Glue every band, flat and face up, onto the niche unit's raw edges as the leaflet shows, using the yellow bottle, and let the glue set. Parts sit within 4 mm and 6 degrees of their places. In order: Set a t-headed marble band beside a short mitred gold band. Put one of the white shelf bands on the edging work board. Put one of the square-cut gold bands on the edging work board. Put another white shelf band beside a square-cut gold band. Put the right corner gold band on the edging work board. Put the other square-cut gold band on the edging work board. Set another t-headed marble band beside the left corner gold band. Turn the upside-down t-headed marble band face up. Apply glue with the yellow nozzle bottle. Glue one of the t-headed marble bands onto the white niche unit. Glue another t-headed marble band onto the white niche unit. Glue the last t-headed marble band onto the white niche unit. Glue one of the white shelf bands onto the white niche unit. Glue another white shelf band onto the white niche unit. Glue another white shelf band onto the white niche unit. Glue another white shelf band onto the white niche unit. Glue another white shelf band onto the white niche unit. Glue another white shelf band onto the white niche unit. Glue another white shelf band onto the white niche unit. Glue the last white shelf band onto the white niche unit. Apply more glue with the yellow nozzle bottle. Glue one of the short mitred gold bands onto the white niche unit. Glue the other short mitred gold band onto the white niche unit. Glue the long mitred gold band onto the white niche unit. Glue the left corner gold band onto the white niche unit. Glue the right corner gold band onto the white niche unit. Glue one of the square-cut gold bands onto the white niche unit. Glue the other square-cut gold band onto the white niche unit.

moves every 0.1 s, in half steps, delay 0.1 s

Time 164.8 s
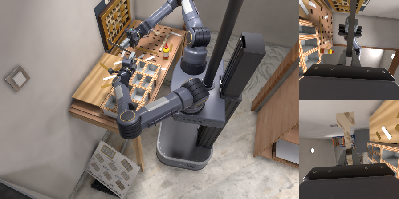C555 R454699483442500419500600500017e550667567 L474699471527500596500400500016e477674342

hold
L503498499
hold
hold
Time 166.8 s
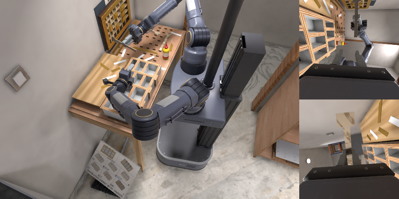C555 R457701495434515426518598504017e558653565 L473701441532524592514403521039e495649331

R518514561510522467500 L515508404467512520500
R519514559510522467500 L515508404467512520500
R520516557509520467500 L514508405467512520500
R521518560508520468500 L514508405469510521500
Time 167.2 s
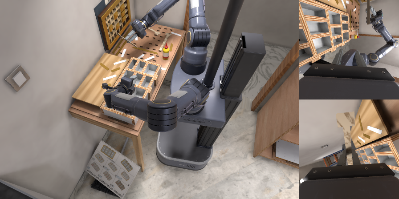C555 R462705509429538440544590506017e563632553 L476703418533552579531415543039e512630332

R521520560510520469500 L514508405469510519500
R522522558510520467500 L514506405468510518500
R522524558510520467500 L513506403467512520500
R522526558510520467500 L513506403467512520500
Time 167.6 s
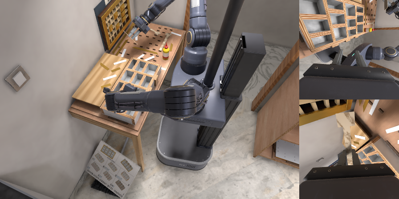C555 R465709520432556452562578504017e562623545 L479704401529571564544430557039e522621336

R524528559510522467500 L513506403468510518500
R524530559510522467500 L511504404468510518500
R523532556510520467500 L511504402467510520500
R524532555510520467500 L511504402467510520500
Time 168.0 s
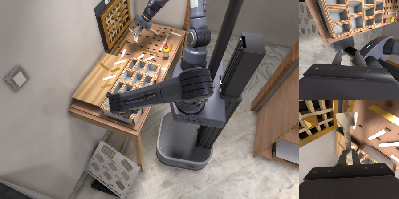C555 R470715532441574466579562498017e559617538 L481706380522587544557452567039e533612344

R524534555510522467500 L512504400467510520500
R524534555510522467500 L511502402468510518500
R524534553510522467500 L511502402466510517500
R525532551510520467500 L510500410468510516500
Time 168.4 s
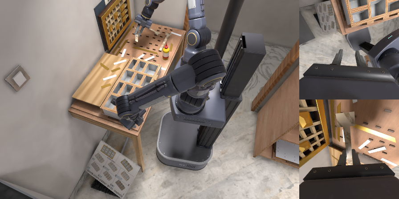C555 R474723544457588479590542489017e552616535 L482707360511597521567478571039e541606355

R525534551510520467500 L508500418473508516500
R524538548510522467500 L506500443482506511500
R523542546510522467500 L505500474
R521546540510520467500 L503498493497500501500
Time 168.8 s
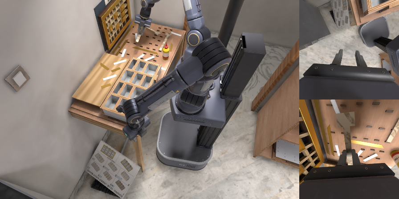C555 R480731556479597492595518475017e539619533 L484707343500600501573499568039e544603362

R521550536510520467500
R518558528509518475500
R513574524504510486500 L502500501
R508576517
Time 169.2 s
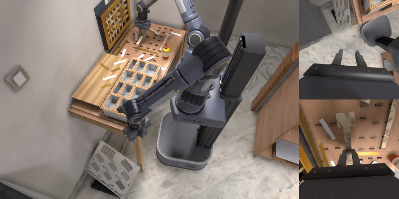C555 R483743563499600500593501463017e526627534 L484707343500600501573499569039e544603362

R505562509500500500500
R504538502
hold
hold
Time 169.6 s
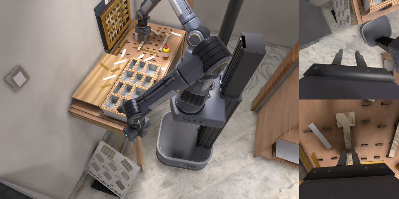C555 R484755565500600500593500463017e522633537 L484707343500600501573499569039e544603362

hold
R501506498
R498514499
R500514500
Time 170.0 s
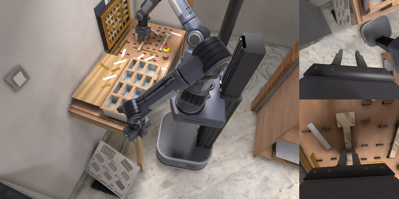C555 R484756565500600500593500463017e521634538 L484707343500600501573499569039e544603362

R500510500500500500514
hold
hold
hold
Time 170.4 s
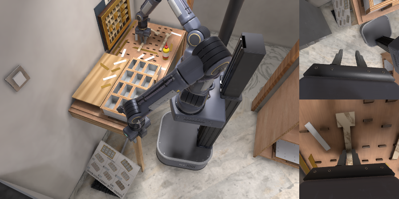C555 R484758565500600500593500463024e521635538 L484707343500600501573499569039e544603362

R503498499
hold
hold
hold
R502472501
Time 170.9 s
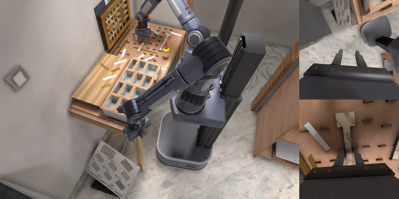C555 R484758565500600500593500463031e521635538 L484707343500600501573499569039e544603362

R503448499500498500500e525470494
R501442498497488501500
R502450496492478503500
R502458496488470503500
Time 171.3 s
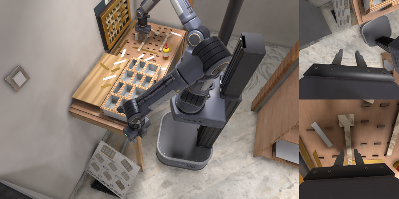C555 R484750565500600499594500466031e525630537 L484707343500600501573499569039e544602362

R502462495486464502540
R503466493486464502540
R506468492486464502540
R508468488485464500533
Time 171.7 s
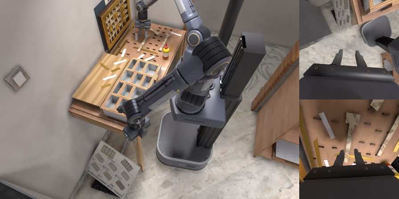C555 R484741563499599488600500493046e533628540 L484707343500600501573499569039e544603362

R511468485485464500500
R512468483486464498500
R515470482486464498500
R516474479486464496500
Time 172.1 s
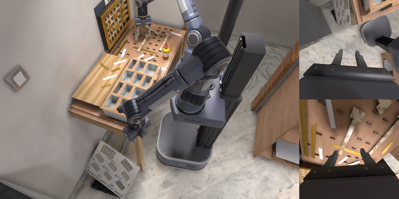C555 R486734560504597478598500520072e535628541 L484707343500600501573499569039e544603362

R519476478486464496500
R522480475487464494500
R523482473485464493500
R524486471486464492500
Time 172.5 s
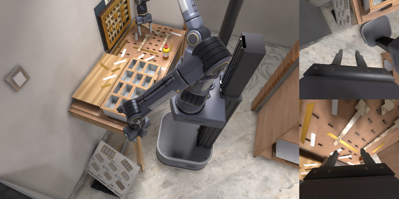C555 R490730556514595471590500544072e536627541 L484707343500600501573499569039e544603362

R526490472488464492500
R526492472489464491500
R526492472489464491500
R526494472490464489500
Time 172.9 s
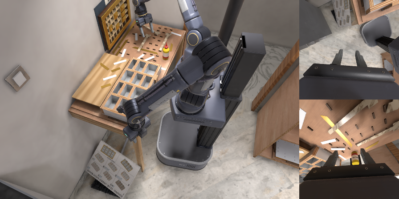C555 R494728551526591468577500564072e535628541 L484707343500600501573499569039e544603362

R528496473490464489500
R525496474492464490500
R526496477492464488500
R527496475492464488500
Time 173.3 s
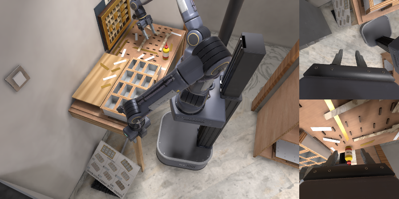C555 R500727545543586472555500584072e532628540 L484707343500600501573499569039e544603362

R527496475492464488500
R526496477495464487500
R523494478498464486500
R523494478498464486500e486502492
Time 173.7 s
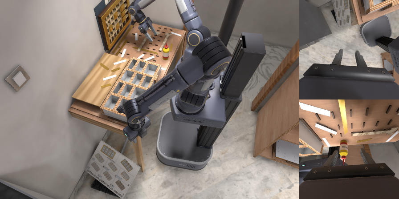C555 R505727540557580481531500595072e528628537 L484707343500600501573499569039e544603362

R526496477496464485500
R525496478498464486500
R522496481499466487500
R515496487499478493500
